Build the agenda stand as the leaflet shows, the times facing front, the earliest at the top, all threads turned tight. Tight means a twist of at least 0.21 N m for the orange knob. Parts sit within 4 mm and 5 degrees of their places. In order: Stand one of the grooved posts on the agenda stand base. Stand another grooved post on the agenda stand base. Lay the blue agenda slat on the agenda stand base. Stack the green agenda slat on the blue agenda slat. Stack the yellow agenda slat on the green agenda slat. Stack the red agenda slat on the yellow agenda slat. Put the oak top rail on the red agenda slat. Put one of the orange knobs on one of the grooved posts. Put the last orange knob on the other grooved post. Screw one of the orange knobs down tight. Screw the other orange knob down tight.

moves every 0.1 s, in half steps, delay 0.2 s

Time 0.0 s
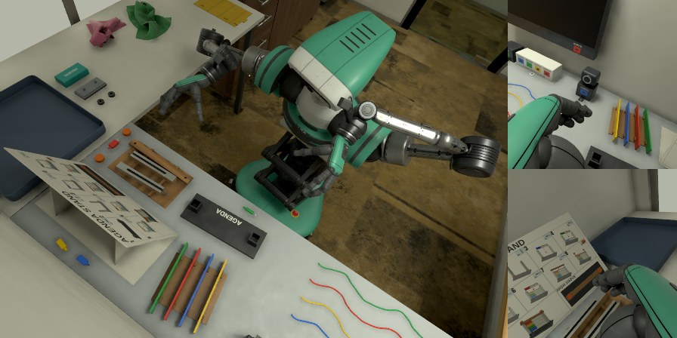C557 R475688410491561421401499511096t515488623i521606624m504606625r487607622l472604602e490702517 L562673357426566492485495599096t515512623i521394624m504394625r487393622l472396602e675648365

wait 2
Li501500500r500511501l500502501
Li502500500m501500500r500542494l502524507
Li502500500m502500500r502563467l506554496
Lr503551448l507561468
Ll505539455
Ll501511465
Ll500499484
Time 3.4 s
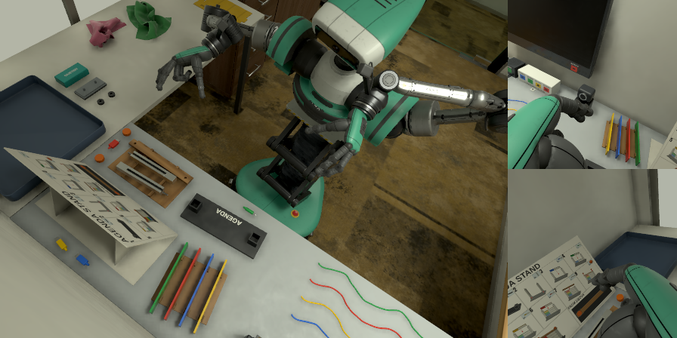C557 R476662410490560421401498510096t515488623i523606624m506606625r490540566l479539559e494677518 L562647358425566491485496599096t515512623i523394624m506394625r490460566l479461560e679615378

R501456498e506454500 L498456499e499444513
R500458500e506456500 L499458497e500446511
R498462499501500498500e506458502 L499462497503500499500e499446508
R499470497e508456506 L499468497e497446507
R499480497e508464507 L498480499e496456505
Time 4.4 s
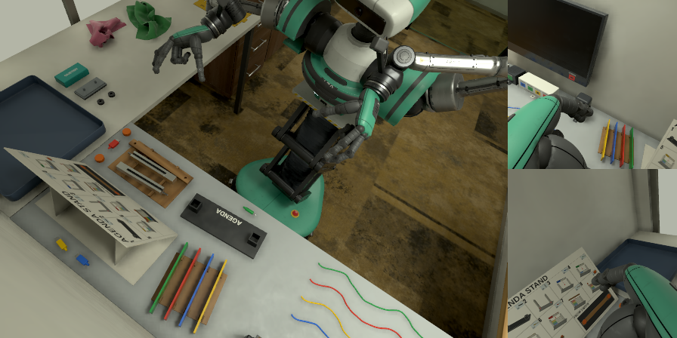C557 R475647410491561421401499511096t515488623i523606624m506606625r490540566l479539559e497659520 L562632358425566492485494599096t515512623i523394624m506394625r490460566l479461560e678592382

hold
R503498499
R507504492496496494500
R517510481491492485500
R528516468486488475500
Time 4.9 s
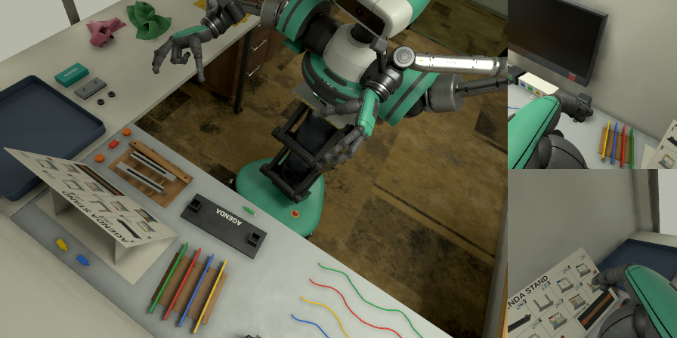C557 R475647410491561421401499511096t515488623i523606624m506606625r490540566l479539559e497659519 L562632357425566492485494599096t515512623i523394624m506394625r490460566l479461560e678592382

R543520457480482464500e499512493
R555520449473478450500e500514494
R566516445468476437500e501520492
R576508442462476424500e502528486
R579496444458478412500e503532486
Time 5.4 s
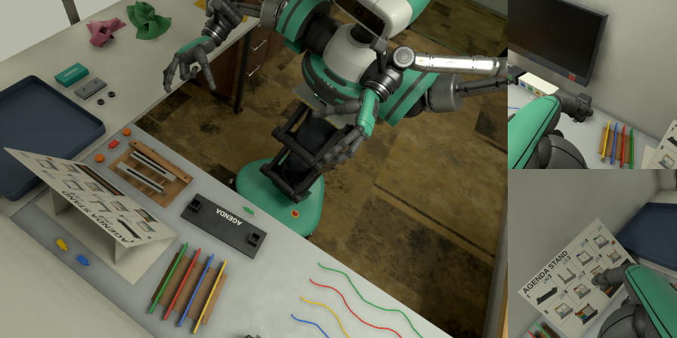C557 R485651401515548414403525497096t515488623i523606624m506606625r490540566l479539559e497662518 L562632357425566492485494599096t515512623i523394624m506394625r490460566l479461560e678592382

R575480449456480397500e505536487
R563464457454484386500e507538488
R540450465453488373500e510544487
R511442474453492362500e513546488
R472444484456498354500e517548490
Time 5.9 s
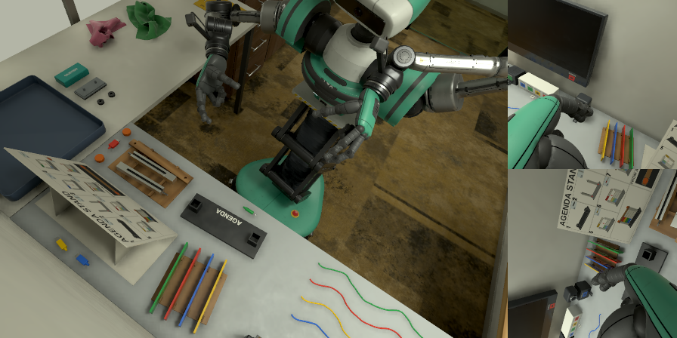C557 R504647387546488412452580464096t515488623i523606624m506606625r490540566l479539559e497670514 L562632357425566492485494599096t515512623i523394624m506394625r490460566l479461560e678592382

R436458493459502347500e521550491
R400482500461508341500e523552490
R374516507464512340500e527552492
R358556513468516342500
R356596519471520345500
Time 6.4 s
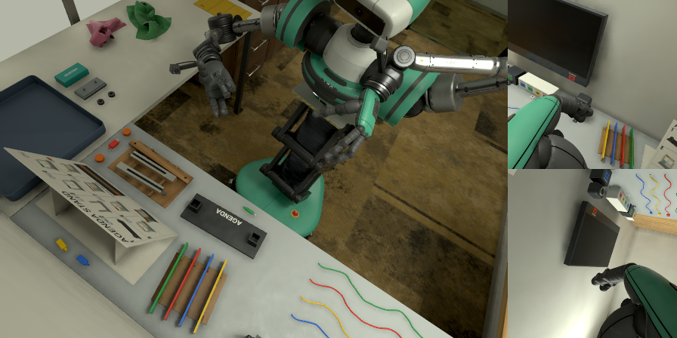C557 R493633384483431429551555434096t515488623i523606624m506606625r490540566l479539559e502682511 L562632357425566492485494599096t515512623i523394624m506394625r490460566l479461560e678592382

R369634524475522349500
R391660529479526357500
R417674533483528368500
R444682536485530377500
R470676535489530390500
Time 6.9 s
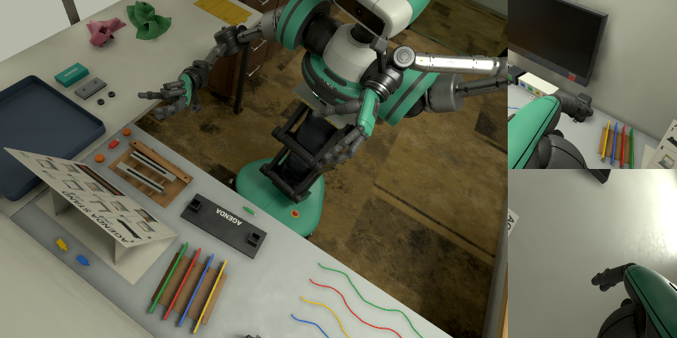C557 R457661389413496451546459422096t515488623i523606624m506606625r490540566l479539559e509693511 L562632357425566492485494599096t515512623i523394624m506394625r490460566l479461560e678592382

R493660534495528403500
R507638531497524419500
R515612526499520435500
R519584521501516451500
R515554515500512468500
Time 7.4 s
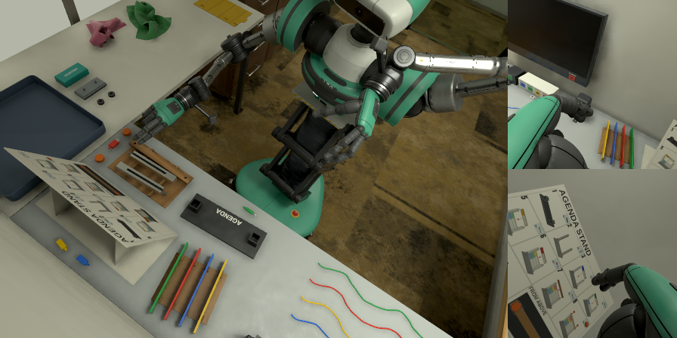C557 R451706399434568469476441423096t515488623i523606624m506606625r490540566l479539559e516700511 L562632357425566492485494599096t515512623i523394624m506394625r490460566l479461560e678592382

R510530508501506483500
hold
hold
R500498500500500500500
hold
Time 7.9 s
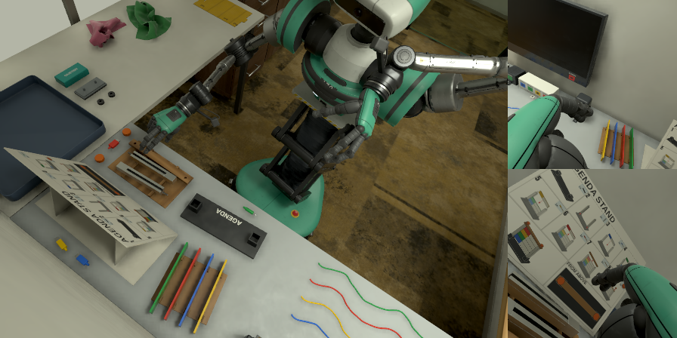C557 R455720402451583474455450426096t515488623i523606624m506606625r490540566l479539559e519702511 L562632357425566492485494599096t515512623i523394624m506394625r490460566l479461560e678592382

hold
L502498496
L506492485497500501500
L514484467492498503500
L523478444490498504500
L530474426487496505500
L540474408484496507500
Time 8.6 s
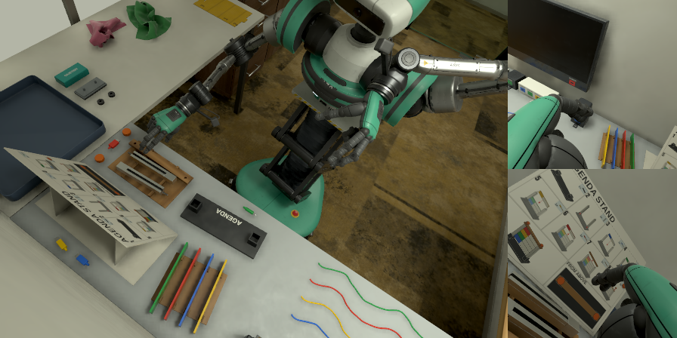C557 R455720402451583474455450426096t515488623i523606624m506606625r490540566l479539559e519702511 L563630353425565490484498599096t515512623i523394624m506394625r490460566l479461560e680593381

L550480395481494505500
L556490385477494504500
L558506381477492499500e539584464
L556528380476494495500e530596458
L549550386476496490500e522604457
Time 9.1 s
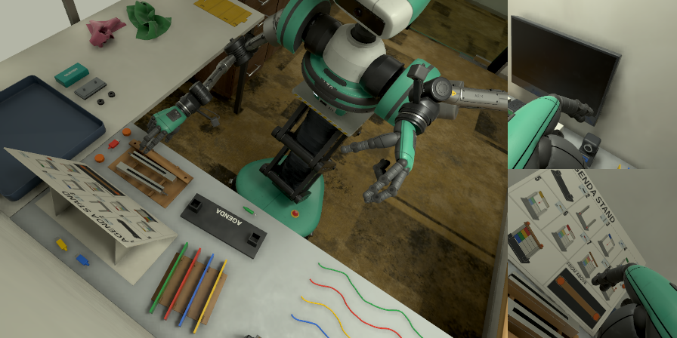C557 R455720402451583474455450426096t515488623i523606624m506606625r490540566l479539559e519702512 L575625328423559478481512597096t515512623i523394624m506394625r490460566l479461560e690607375

R498498499 L534570397476498484500e510608454
L512588414474500479500e494614450
L487602432474506474500e479614450
L463606454473510472500e466612451
L440608478472514469500e449606455
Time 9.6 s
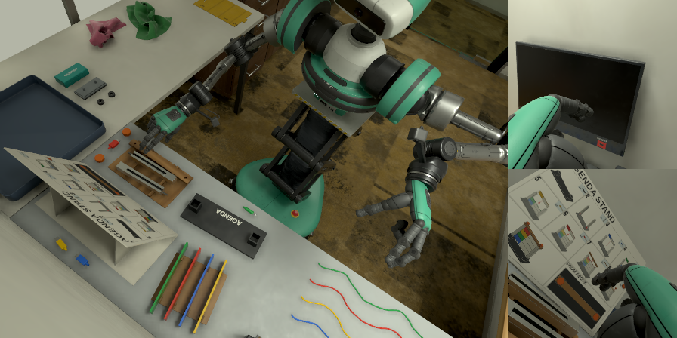C557 R455719402451583474455450426096t515488623i523606624m506606625r490540566l479539559e519702511 L583640301430562465484534593096t515512623i523394624m506394625r490460566l479461560e694633364

L420600500470518468500e443592459
L405586520467522469500e433578464
L401574535467524469500e430568469
L403560547466524473500e432554476
L409550553469524476500e437544480
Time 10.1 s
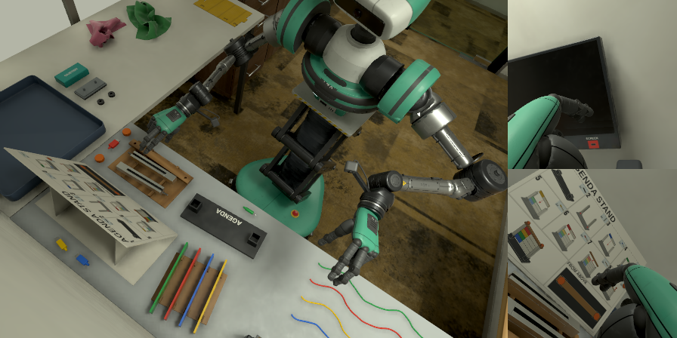C557 R455720402451583474455450426096t515488623i523606624m506606625r490540566l479539559e519703511 L566665299442569457510558581096t515512623i523394624m506394625r490460566l479461560e682658353

L420536554472520480500e441532485
L433526546475518483500e451524488
L449516540479514489500e464516494
L469512528487510495500e477510497
L486502514494504498500
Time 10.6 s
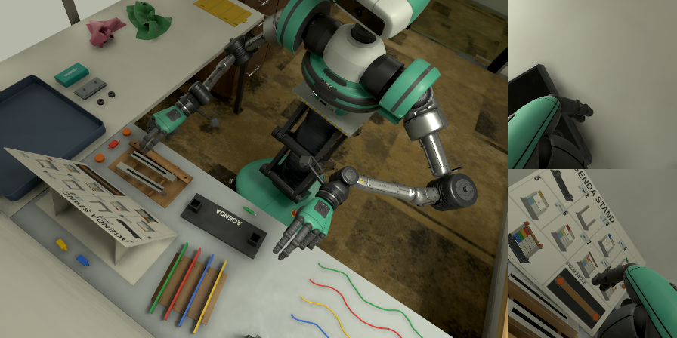C557 R455720402451583474455450426096t515488623i523606624m506606625r490540566l479539559e519702511 L545675311447568450536572560096t515512623i523394624m506394625r490460566l479461560e666669348

L497502503
hold
hold
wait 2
B504505494
B511514484
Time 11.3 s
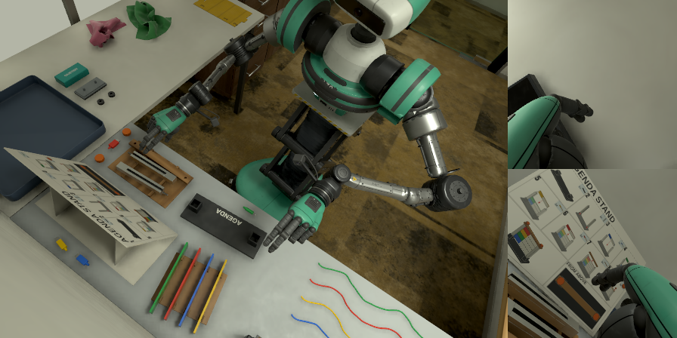C557 R455720402451583474455450426096t515488623i523606624m506606625r490540566l479539559e519702511 L542676313447567449539573556096t515512623i523394624m506394625r490460566l479461560e663670347

B520526472
B527536461
B534543452
B539548446
B542551442
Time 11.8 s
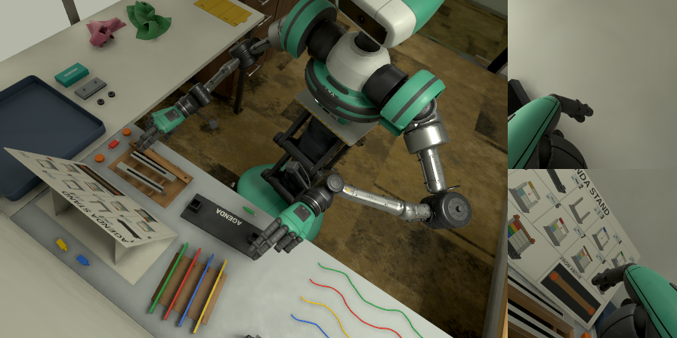C557 R453719402449583478448450430096t515488623i523606624m506606625r490540566l479539559e524702506 L532676306442567453544574552096t515512623i523394624m506394625r490460566l479461560e657670333

B543553440
B542552440
B540549445
B535543451
B529536459
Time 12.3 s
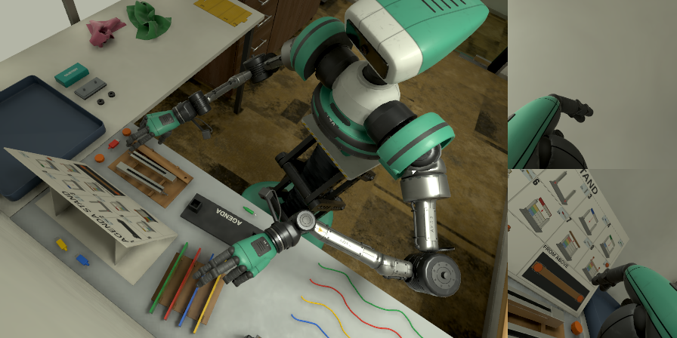C557 R447719401446583489435450442096t515488623i523606624m506606625r490540566l479539559e538702490 L505677291434567466553573542096t515512623i523394624m506394625r490460566l479461560e633670293

B521527469
B513517481
hold
hold
hold
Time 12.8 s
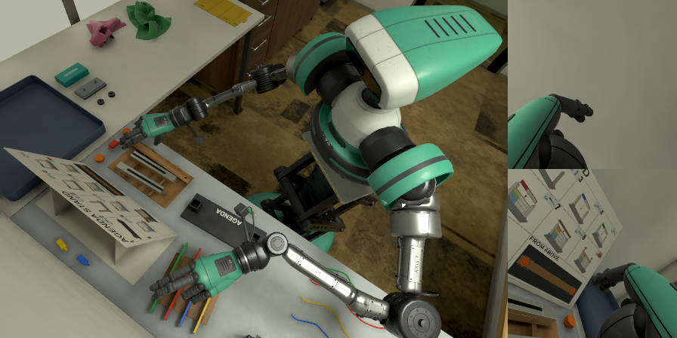C557 R443720401445583496429451450096t515488623i523606624m506606625r490540566l479539559e545702477 L488677285431567474558573536096t515512623i523394624m506394625r490460566l479461560e613670270

hold
hold
hold
hold
hold
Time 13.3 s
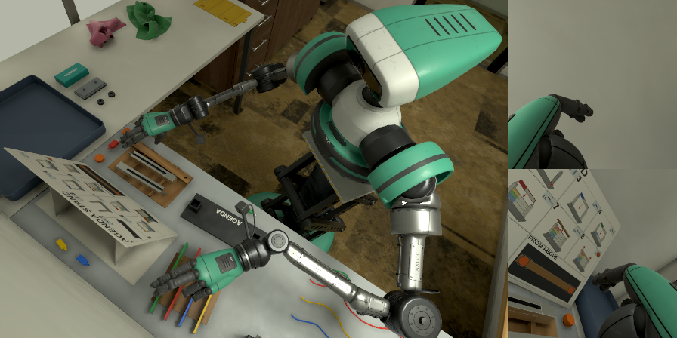C557 R443720402445583495429450450096t515488623i523606624m506606625r490540566l479539559e545702477 L489676286431567474558573536096t515512623i523394624m506394625r490460566l479461560e613670270

R499508476518488494500t500501500i500497501m500499500
R495516448535476488500t500506501i500490501m500493500
R492520434547468485500t500512501i500486501m500488500
R495522433547468485500t500514501i501488500m500488500
R497522434545468484500t500512500i501489500m500488500
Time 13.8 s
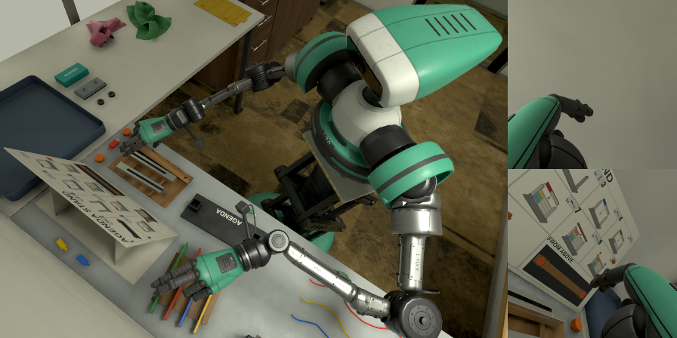C557 R443722396449586503433463436094t515491624i523598626m506602625r490540566l479539559e539699475 L489676286431567474558573536096t515512623i523394624m506394625r490460566l479461560e613670270

R498526436543470485500t500510500i500489500m500488500
R498536452533476488500t500512500i500488500m500488500
R500548470520484493500t500513500i500489500m500488500
R499536487510492497500t500511500i500490500m500488500
Rt500510500i500495500m500495500
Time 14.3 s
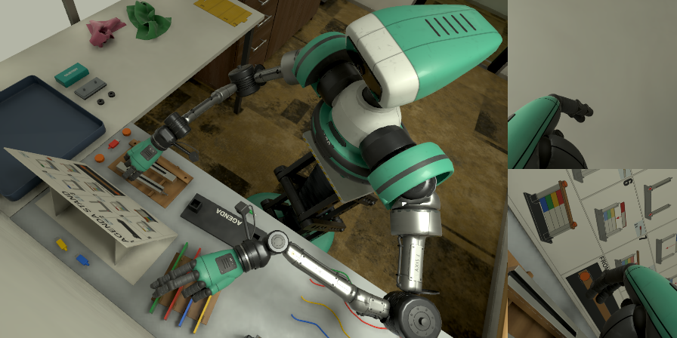C557 R442730382457587523449498414055t515511624i524579626m506582625r490540566l479539559e524693461 L489676286431567474558573536096t515512623i523394624m506394625r490460566l479461560e613670270

R500498500t500502500i500496500m500495500
Rt500503500m500497500
Ri500497499
R501506503t500501500i500499500
R501520507501502498500t500504499i500498499m500498499r500500499
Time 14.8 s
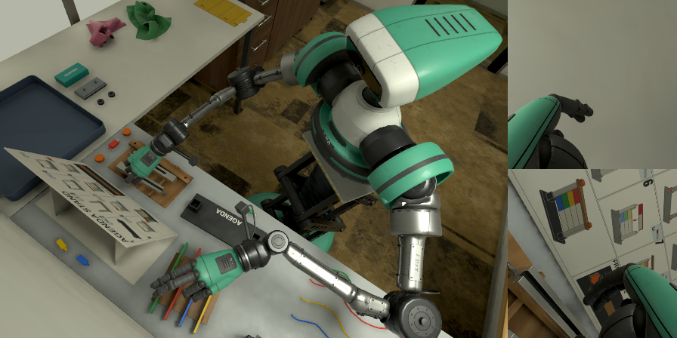C557 R442733381456587524451500413035t515521624i524571626m506572625r490540566l479539559e524694458 L489676286431567474558573536096t515512623i523394624m506394625r490460566l479461560e613670270

R503530508t500501500i500501500m500499500
R502532505
R502530501
R500530500
R501522498
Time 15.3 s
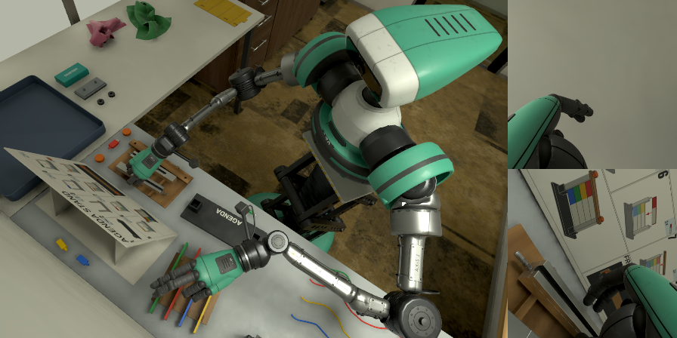C557 R443739383457587525451501413032t515523624i524570625m506570625r490540566l479539559e525695459 L489676286431567474558573536096t515512623i523394624m506394625r490460566l479461560e613670270

R500512500
hold
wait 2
Rt500505500i500496500m500495500
hold
Rt500505500i500496500m500495500
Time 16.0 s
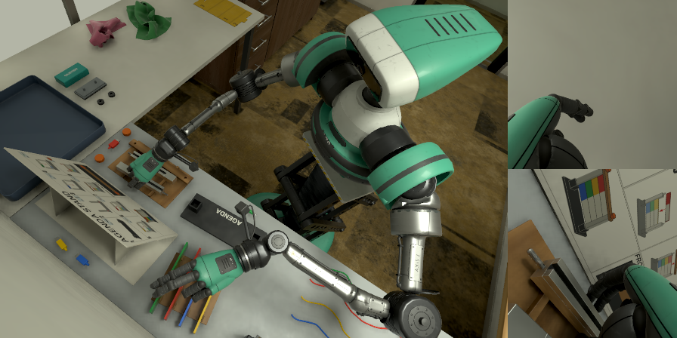C557 R443743382457587525451501413033t515523624i524570625m506570625r490540566l479539559e526696458 L489676286431567474558573536096t515512623i523394624m506394625r490460566l479461560e613670270

Rt500505500i500496500m500495500
Ri500496500m500495500
Rt500499500i500496501m500499500
Rt500504499i500499500m500498499
Rt501513497i499497499m500494498r500500498l500500499
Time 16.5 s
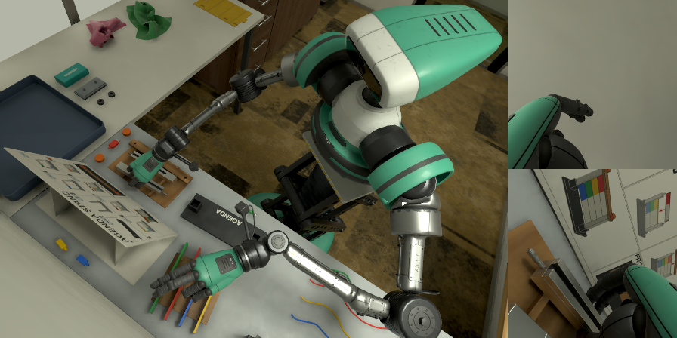C557 R443742382457587525451500413021t515528625i524565625m506564626r490540566l479539559e526696458 L489676286431567474558573536096t515512623i523394624m506394625r490460566l479461560e613670270

Rt502521494i499494497m500491496r500500497l500500497
Rt502522493i499492497m500490496l501500497
R503474499501500498500i499490497m500489495r500500497 L518510499498504499500
R510426496499500497500r500500497l501501498 L548526498496512498500
R533398483492500488500l500500498 L575538496496518498500
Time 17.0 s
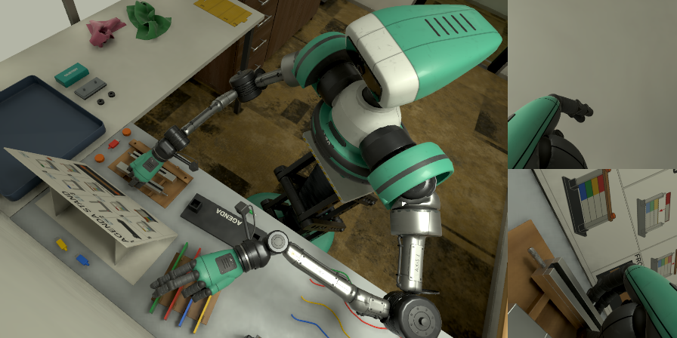C557 R443743382457587525451501413019t515530624i524564625m506564626r490540563l479539557e526696458 L489676286431567474558573536096t515512623i523394624m506394625r490460566l479461560e613670270

R571410464484500472500r500500497l500500498 L586542496496520498500
R595434453478498459500l500500498 L586544496494520498500
R602442447475498455500 L581546497495520496500
R601446449475500455500r500501498l500501498 L580546496495520496500
R604448447474500453500 L581546497495520496500
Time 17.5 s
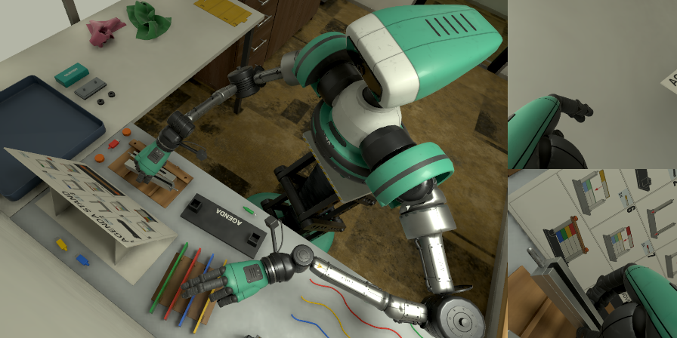C557 R455725376472595516451501413019t516530624i524564625m507563625r490540559l479539554e524693459 L505685286428567481563574525096t515512623i523394624m506394625r490460566l479461560e633661268

R604452447474500453500 L583546497495520496500
R604456446474500453500r500501499l500501499 L583546497497520497500
R607462444474498453500 L581546497496520498500
R609468445473498450500 L581546497494520498500
R609476445473500450500r499501499l500501499 L580544494495520496500
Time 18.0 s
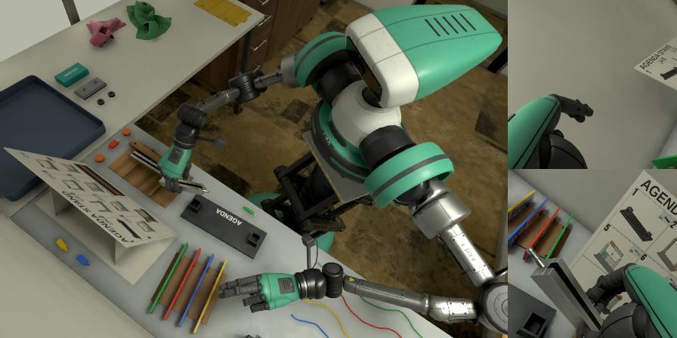C557 R482713362511599495451501413019t516530624i524564625m507563625r490541557l478541552e525697454 L526697286428569490568573511096t515512623i523394624m506394625r490460566l479461560e649642271

R609484445473500450500 L581544497495520496500e521466517
R596488451476500458500 L571540497497518497500
R571494464482498469500 L553528498498514499500
R550498473488500478500 L538520498498510499500
R544500477489500480500 L531518498498508499500
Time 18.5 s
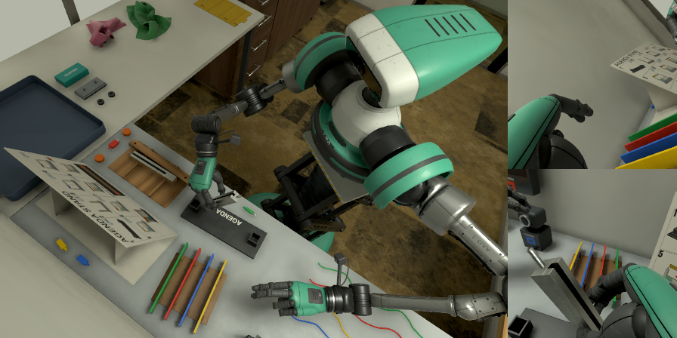C557 R511707348550583474452501412019t516530624i524564625m507563625r490542556l478542551e533705448 L546708285429571499571571496096t515512623i523394624m506394625r490460566l479461560e654632276

R543500479489500480500 L531518498498508499500e478478495
R547500476487498479500 L534518497498508499500e449462488
R549504475488500478500 L536520497496508498500e429456484
R552506474488500478500 L535522499496510498500e424466484
R554506474488500478500 L539522501498510499500e432480487
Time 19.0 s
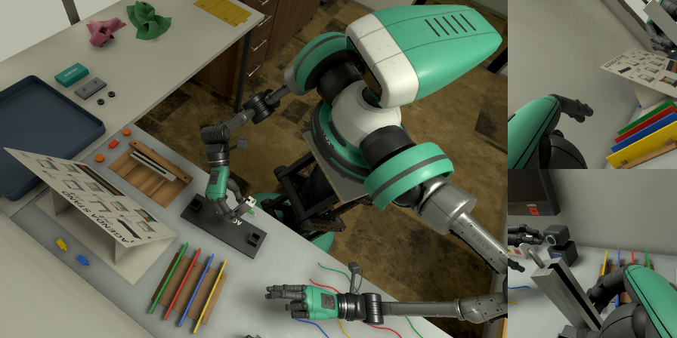C557 R524706341564569466453501412019t515530624i524563625m507563625r490542556l478542551e540710446 L555713285430571503570570489096t515512623i523394624m506394625r490460566l479461560e650626275

R549516475488500478500 L548526500499512497500e444492490
R543534479491500481500 L558532500497514497500e454502490
R529534486494500489500 L550528499497512497500e475508492
R514518493 L526514500498506499500e489506495
R503502499498500499500
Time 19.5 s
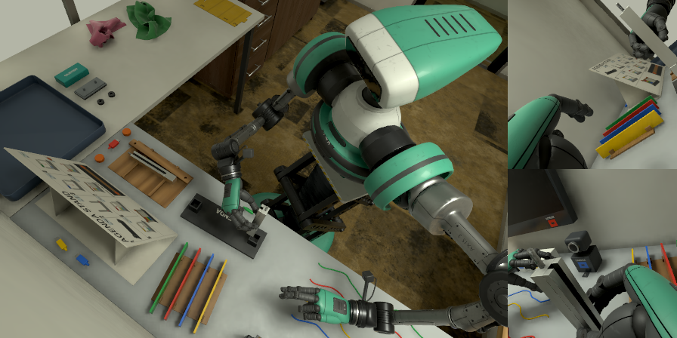C557 R537710335576552460453501412019t515530624i524563625m507564625r490542556l478542551e551716444 L567720285431572508570569481096t515512623i523394624m506394625r490460566l479461560e634622272

L500500500
hold
hold
R500500500
R501510498
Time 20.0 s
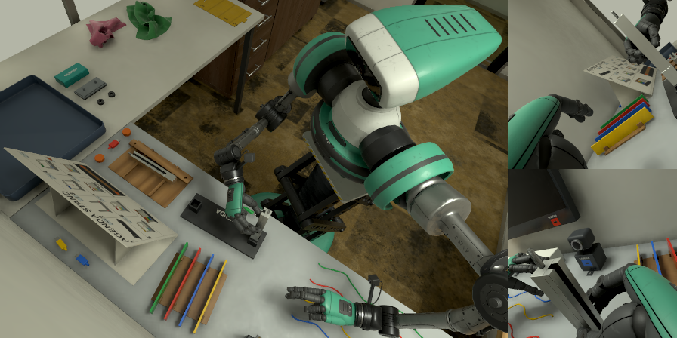C557 R539712334577550459453501412019t515530624i524563625m507564625r490542556l478542551e553716444 L570722285432572510570568479096t515512623i523394624m506394625r490460566l479461560e633622271

R502520496501502498500
R502528496
R501530498
R500536500
R500538500
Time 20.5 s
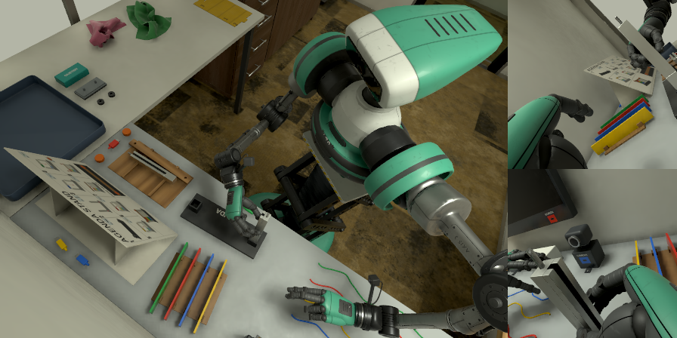C557 R539716333577549459452501412019t515530624i524563625m507563625r490542556l478542551e554717444 L570722285432572510570568479096t515512623i523394624m506394625r490460566l479461560e633622271

R499532502t503521493r500501500
R500520500
hold
R502502501
hold
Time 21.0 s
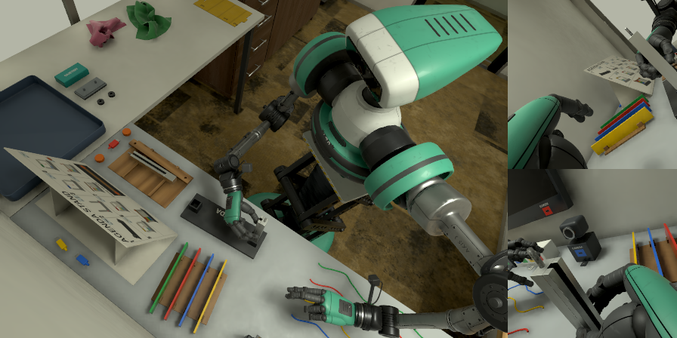C557 R539724333577549459452501412019t516530624i524563625m507563625r490543556l478542551e556717445 L570722285432572510570568479096t515512623i523394624m506394625r490460566l479461560e633622271

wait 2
Rt501511497i499495498m499494498
R497500501t499500500i500499500m500499500
R497498503t500499500i500501500m500501500
R489496506t500499500i500502500m500502500
R460482525501500503500t500499500i500502500m500502500
R425472545502500505500t500498500i500503500m500503500
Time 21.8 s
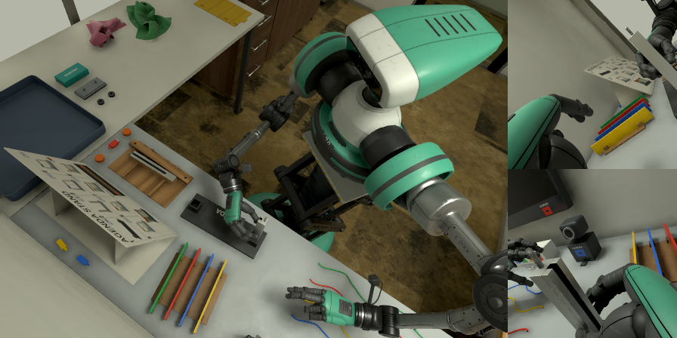C557 R539724333577549459452501412022t516528625i524564625m507564626r490543556l478542551e556717445 L570722285432572510570568479096t515512623i523394624m506394625r490460566l479461560e633622271

R403476562505500509500t500493500i500507500m500507500r500498503l501498503
R399490571508500512500t499494500i499506500r500497504l500499503
R399500573508500516500r500498507l501498506
R399506573510502517500l500499503
R399508573510502517500m499500500r500500504
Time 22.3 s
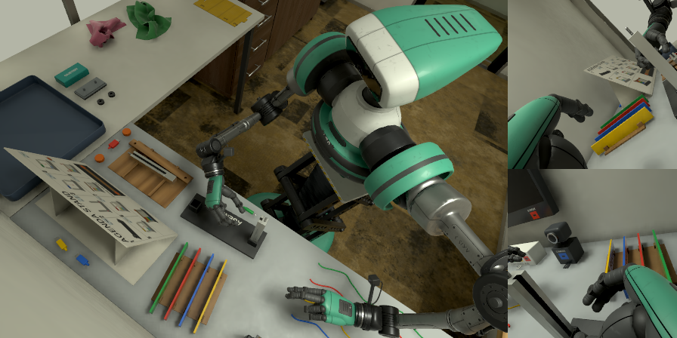C557 R521720345574555461452502412034t516522625i524571625m507571626r490541559l478541553e547713450 L570722285432572510570568479096t515512623i523394624m506394625r490460566l479461560e633622271

R400508576510500517500l500500502
R401510574510500517500r500500502
R401510574510502517500r500500502
R401510574510502517500l501500502
R401508574510502517500
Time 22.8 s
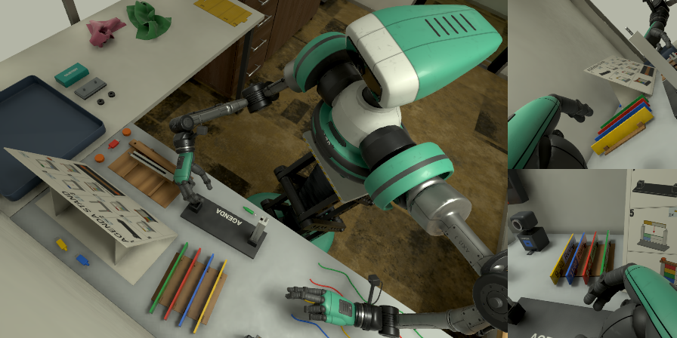C557 R495723364564568465451501413036t515521625i523572625m506573626r490540565l478540557e536706456 L570722285432572510570568479096t515512623i523394624m506394625r490460566l479461560e633622271

R401510574510500517500
R401510574509500519500
R401512572511502520500
R407516568510502517500
R429530553508502512500
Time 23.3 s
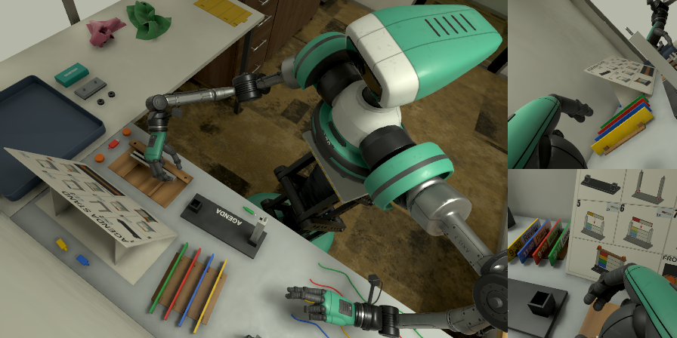C557 R469726382553580471450501413036t515521625i523572625m506573626r490540566l479540559e526697457 L570722285432572510570568479096t515512623i523394624m506394625r490460566l479461560e633622271

R451540536505500509500
R476532516504500506500
R491512505
hold
hold
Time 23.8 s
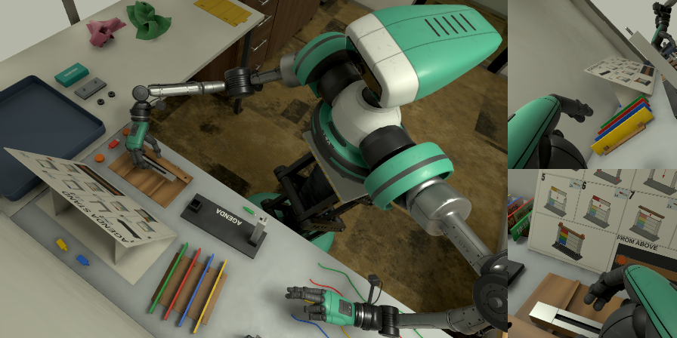C557 R452733394545586475449501414036t515521625i523572625m506573626r490540566l479540559e520690453 L570722285432573510570568479096t515512623i523394624m506394625r490460566l479461560e633622271

R501520498
R501538498502500501500
R501546498
R500538500
R501524498
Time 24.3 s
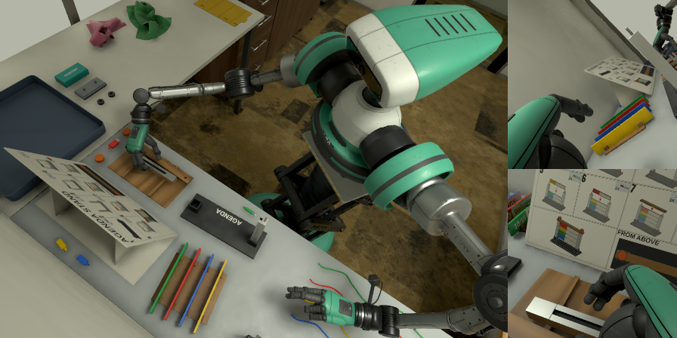C557 R452737394544586475449501414036t515521625i523572625m506573626r490540566l479540559e520691453 L570722285432572510570568479096t515512623i523394624m506394625r490460566l479461560e633622271

hold
R503514499
R503514499t497501499
hold
Rt497505500i500495500m500494500
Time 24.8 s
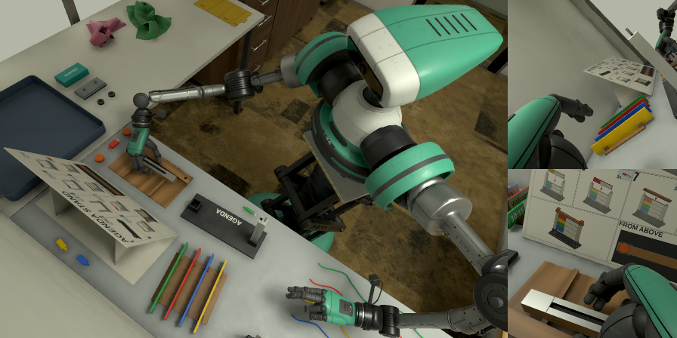C557 R452740394544587476449502414037t517521625i523572625m506573626r490540566l479540559e519691451 L570721285432572510570569479096t515512623i523394624m506394625r490460566l479461560e633622271

Rt497504500
Ri500495500m500494499
Rt497504500i500495500m500494499
Ri500495500m500494499
Ri500495500m500499500
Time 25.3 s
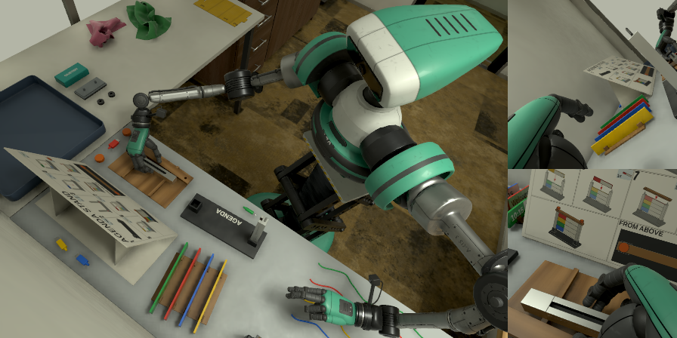C557 R452740395544587476449502414031t518521624i523568625m506567626r490540566l479540559e519691451 L570721285432572510570569479096t515512623i523394624m506394625r490460566l479461560e633622271

Rt497505500i500495500m500502500
Rt497506500i500495500
Rt497506500i500499500
Rt497507500i500501500
Rt497508499
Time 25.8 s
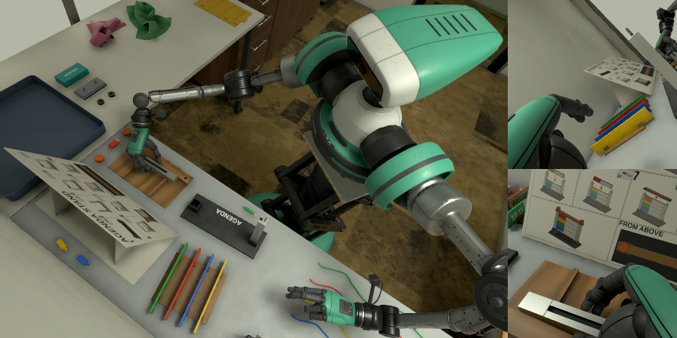C557 R452740395544587476449502414026t518522625i524561626m506565625r490540566l479540559e519691451 L570721285432572510570569479096t515512623i523394624m506394625r490460566l479461560e633622271

Rt497509499
Rt497510499
Rt497506498i500497499m500499499
Rt497511497i499492498m500495498r500500498l500500499
Rt498517495i498488496m500492497r500500497l500500497
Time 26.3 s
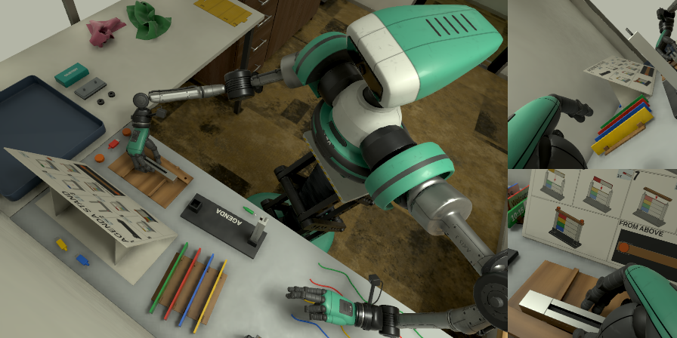C557 R452740395544587476449502414023t519527625i524563626m506566625r490540566l479540559e519691451 L570721285432572510570569479096t515512623i523394624m506394625r490460566l479461560e633622271

R503504499t498520494i498486495m500492497
R502486501r500500497l501501498
R502468501t500520494i498488496r500500497l501501498
R500450500t502517496i498490497m499495499l501501498
R500452500t503515496i498491497m499496499r500500497l500500498
